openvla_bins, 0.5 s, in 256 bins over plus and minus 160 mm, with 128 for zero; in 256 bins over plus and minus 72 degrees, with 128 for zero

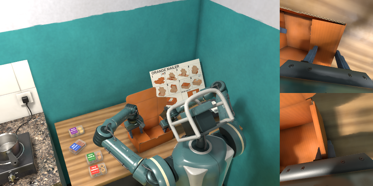R 172 245 1761, -11 61 78, 88 -31 36, 9. L -21 253 1654, 15 76 63, -87 41 -29, 58. Base. Camera 1252, -3 -81 -58

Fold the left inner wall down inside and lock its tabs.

128 128 128 128 128 128 17 125 149 140 138 118 139 96 128 128 128
